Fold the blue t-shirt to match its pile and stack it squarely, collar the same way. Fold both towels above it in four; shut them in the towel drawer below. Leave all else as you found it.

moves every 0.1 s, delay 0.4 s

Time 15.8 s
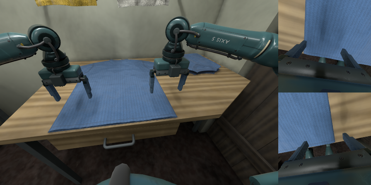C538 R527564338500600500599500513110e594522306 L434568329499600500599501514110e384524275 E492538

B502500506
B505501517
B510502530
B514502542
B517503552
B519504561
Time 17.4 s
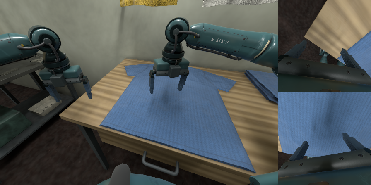C538 R527565338500600499599500513110e597522302 L434568329499600500599501514110e385525277 E492538

B511502535
B507501524
B504500511
hold
hold
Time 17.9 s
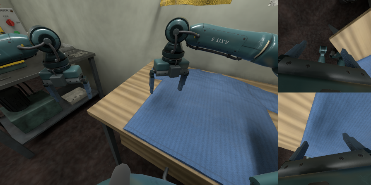C538 R527565337500600499599500513110e595522304 L435568329500600500599500514110e385525276 E492538

hold
hold
hold
E495501
E474505
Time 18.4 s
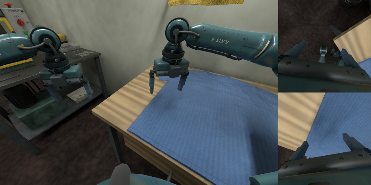C538 R527565338500600500599500513110e594522306 L434568329499600500599501514110e384525275 E492538

E446510
E423514
E420514
E439511
hold
hold
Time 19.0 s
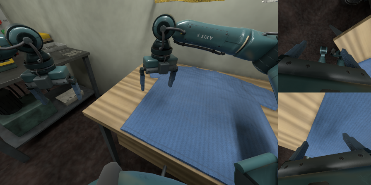C539 R513564340500600500597500526110e584521318 L422568321499600500597501526110e379524261 E485539

hold
hold
hold
hold
R498501506500507500500 L505500500500495500500
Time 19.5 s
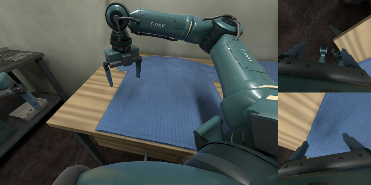C542 R485563341500600500587500549110e558520337 L402567299499600500587501550110e375523230 E470542

R496502513500515500495 L510501501500489500495
R495502516500518500500 L513501502500487500500
R495502515500518500495 L512501501500487500496
R495502515500518500500 L512501501500487500500
R495503515500518500497 L512501501500487500497
R495503516500518500500 L513501501500487499500
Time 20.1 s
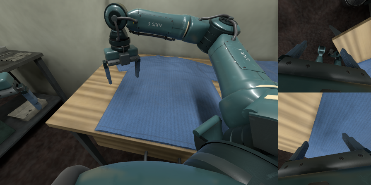C542 R483564344500600499593500537105e557520337 L404567299499600500581501558105e375523230 E470542

R495502516501518500500 L513501501500488499500
R495502515501518500500 L512501501500488500500
R495502515500518500495 L512501501500487500495
R495502515500518500500 L512501501500487500500
R495502515500518500500 L512501501500487500500
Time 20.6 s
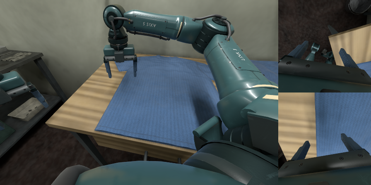C542 R481565353500600499600500505100e553521338 L411567299500600500565500576099e376522233 E470542

R495502515500518501500 L512501501500487500500
R495503516501518500495e492497500 L512501501500487500495e504494504
R495503516501518500500 L512501501500488499500
R494501515500517500500 L512501501500488499500
R495502515500518500500 L512501501500487500500
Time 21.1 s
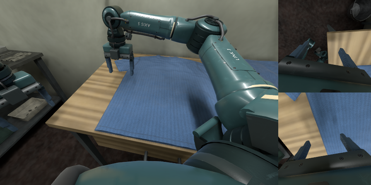C542 R478566361500600499596500472095e549521338 L417568300499600500545501589094e378521236 E470542

R495502515500518500495 L512501502500487500495
R495502515501518501500 L512501501500487500500
R495502515501517500500 L512501501500487500497
R495502516500518500500 L512501501500487500500
R495503516500518500495 L512501501500488500500
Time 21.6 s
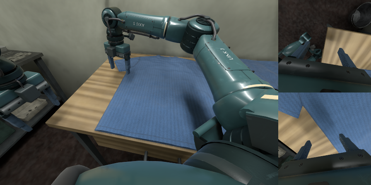C542 R476567369500600499581499442086e544520338 L423569300500600500523500597085e380519239 E470542

R495503516500518500500 L512501501500488500500
R495502515501518500497 L513501501500487499495
R495502515501518500500 L513501501500487499500
R495502515501517501500 L512501501500487500500
R495503515501517503500 L511501501500488500500
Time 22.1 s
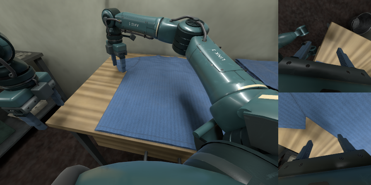C542 R473569377500600500558500419080e537521338 L429569301499600500500500600081e382518242 E470542

R496503514503515506500 L510502501500489500500
R497502508503509505500 L507502500500493500500
R499500503 L503501500
hold
hold
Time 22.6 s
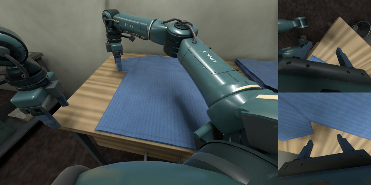C542 R471570385497600501529502404077e529523337 L436570301500600500477500597076e384517246 E470542

R498501506501507503497 L504501500500496500496e502496501
R496502511503513506495 L509502500500491500494e505495504
R496503514504516508500 L511503500500489500500e506496506
R496503515504516508500 L511503501500488499500
R495502515504516508500 L511503501500488499500
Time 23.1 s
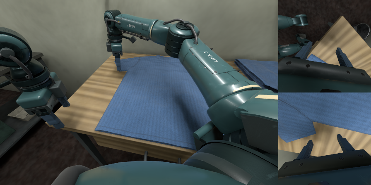C542 R470570387494600504524505403076e531523337 L437570301500600500472500596076e385516247 E470542

R495503515505516507496 L511503500499489500497
R496503515505516507500 L511503500500489500500
R496503515504516508500 L511503500500488500500
R496502515504516508500 L511503500500488500500
R496502514504515508496 L511502501500489500496
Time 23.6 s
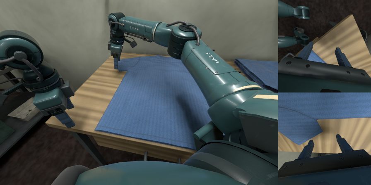C542 R468571394483598514494513401068e533525338 L443572302500600500453500588067e388515249 E470542

R496502514504515508500 L511503501500489500500
R496502515504516508500 L511503500500489500500
R496502516505516507500 L511503500500489500500
R497502515505516507496 L511502500500488499496
R497502514504516508500 L511503501500488499500
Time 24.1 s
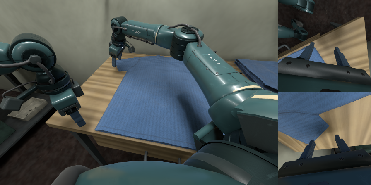C542 R466573402476593527463517409064e536526339 L448573302500600500436500576063e391514253 E470542

R497502515504516508500 L511503501500489500500
R497502515504516508500e496498499 L511503501500489500500
R497502515504516507496e494499499 L511503500499489500496e509494505
R497501515504516507500 L510503500499488500500
R497502514504516508500 L511502500500488500500
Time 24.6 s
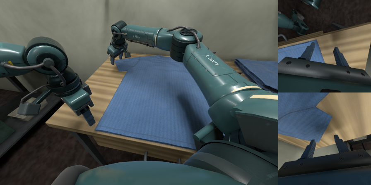C542 R464574410474587542436517425060e536528339 L454575302500600500421500561059e394513256 E470542

R497502515505516508500 L511502500500489500500
R497503515505515507496 L511503500500489500496
R498503515504515507500 L511503501500489500500
R498502514504516508500 L511503501500489500500
R498501514504516508500 L511503501500488500500
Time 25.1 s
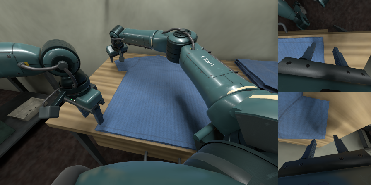C542 R463575418477580556415511448056e532528338 L460576302500600500410500543055e399510259 E470542

R498502513504515507500 L509503500500489500500
R499501509503510504500 L506501500500493500500
hold
hold
hold
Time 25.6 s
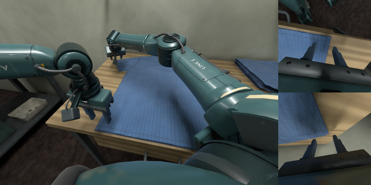C542 R462576426484572567403502475052e525531337 L466578303500600500403500523051e403509262 E470542

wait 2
R504503501 L501504498
R507507502500500501500 L502506497
R509509502 L503507497
R508508501 L503507497500501499500
R508507502 L502508496
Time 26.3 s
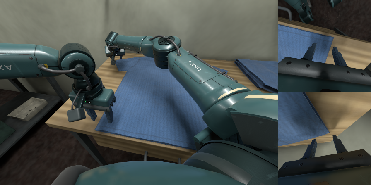C542 R461576427487571570402500481052e522532336 L467578302500600500402500519051e404509263 E470542

R507507502499500500500 L502507496
R505505501
L501502500
R500500500
L500500500
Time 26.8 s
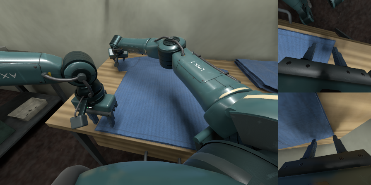C542 R466580428486571570402500481052e526533338 L468582301501600500402501520051e404510264 E470542

R500500500
R500501500 L500501500
L500503500
R500502500 L500503500
L500503500
R500502500 L500503500
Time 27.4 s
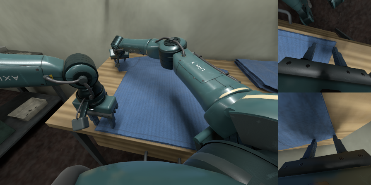C542 R467581428486571569402499481052e527534338 L468583300501600500402501520051e404511264 E470542

L500503500
R500502500 L500503500500500500497
L500503500
R500502500 L500504500
R500502500
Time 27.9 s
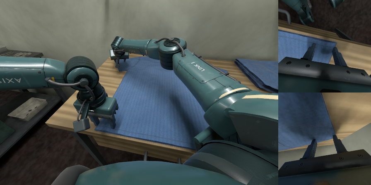C542 R467582428486571569402499481052e527534338 L468584300501600500402501520051e404512264 E470542

R500502500 L500503500
R500502500
hold
R500501500500500500497
R500500501500500500508
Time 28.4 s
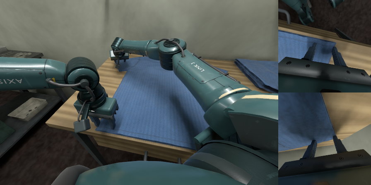C542 R467583428486571569402499481052e527534338 L468585301500600500402500520049e404512265 E470542

hold
hold
hold
hold
R500501500
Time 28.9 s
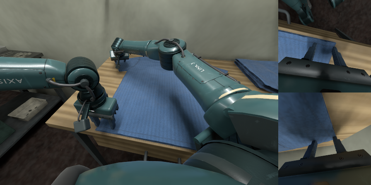C542 R467583428486571569402499481050e527535338 L468585301500600500402500520049e404512265 E470542

R500502500
R500503500
hold
R500502500
hold
R500503500
hold
R500503500
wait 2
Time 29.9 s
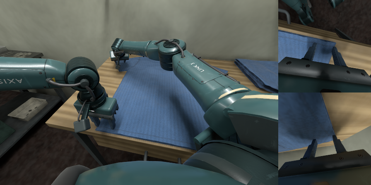C542 R467584428486571569402500481050e527535338 L468585301500600500402500520049e404512265 E470542

hold
R500504500
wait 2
R500504500499500500494 L500503500500500500495
R501504500 L501503499
R502504500499500500490 L502503499500500500490
R503504501 L503503499
R503504501500500500494 L503503500500500500493
R504504501 L504503499
R503504500499500500495 L503503500499500500495
R504504501 L504503499
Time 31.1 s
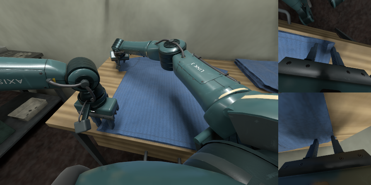C542 R467584429486571570402500481039e527535338 L469585300500600500402500520039e405512265 E470542

R504504501499500500494 L503503499500500500494
R505504501 L503503499
R504504501499500500494 L503503500500500500494
R504504501 L504503499
R503504501499500500495 L503504499499500500494
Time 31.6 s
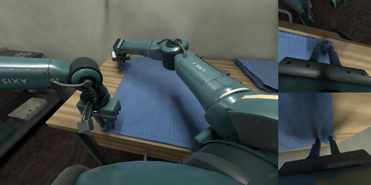C542 R468584429486570570402499481028e529535339 L470585300500600500402500520027e406512266 E470542

R504504501 L504503499
R504504501499500499494 L503503500500500500494
R505504501500501499494 L504504499500500500495
R504504501 L503503499
R504504501499500500500
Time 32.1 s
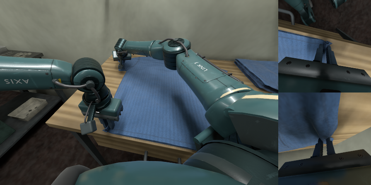C542 R470584429486570570402499481011e531534339 L472585300501600500402500520011e407512266 E470542

L501504500
R502504501499500499490
L501503500
hold
hold
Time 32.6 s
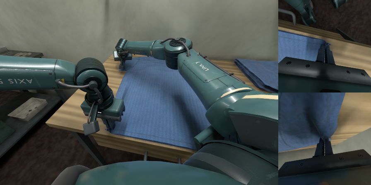C542 R472584429486570570402499481004e532534339 L473585299500600500402500519004e408511267 E470542

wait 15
R507496499499501500500 L502499500
R513487498499501501500 L504496499500500501500
R517480498499501502500 L506492499
R518478497 L506490498500500502500
R520477496499501501500 L506489499
